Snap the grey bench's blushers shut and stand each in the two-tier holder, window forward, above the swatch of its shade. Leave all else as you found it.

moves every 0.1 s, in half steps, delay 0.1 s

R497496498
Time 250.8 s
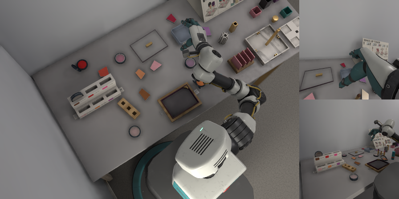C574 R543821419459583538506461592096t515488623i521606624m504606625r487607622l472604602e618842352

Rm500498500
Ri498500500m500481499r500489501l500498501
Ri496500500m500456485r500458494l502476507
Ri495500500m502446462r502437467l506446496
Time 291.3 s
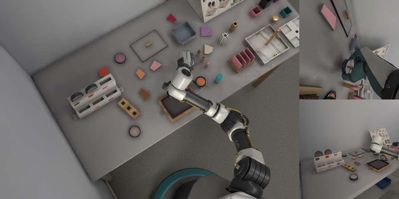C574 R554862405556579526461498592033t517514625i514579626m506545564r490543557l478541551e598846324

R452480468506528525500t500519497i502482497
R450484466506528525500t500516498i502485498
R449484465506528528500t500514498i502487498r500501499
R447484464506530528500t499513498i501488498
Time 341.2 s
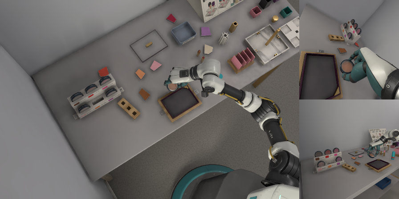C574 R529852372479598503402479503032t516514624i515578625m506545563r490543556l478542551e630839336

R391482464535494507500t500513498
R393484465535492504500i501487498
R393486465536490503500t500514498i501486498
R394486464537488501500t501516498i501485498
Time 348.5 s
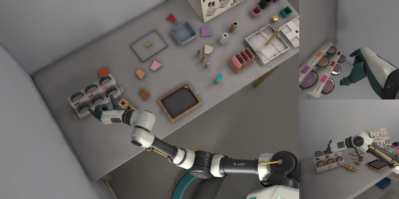C574 R453831344451536579415500447062t515494624i515600625m506543574r490541566l479539559e558839280

done
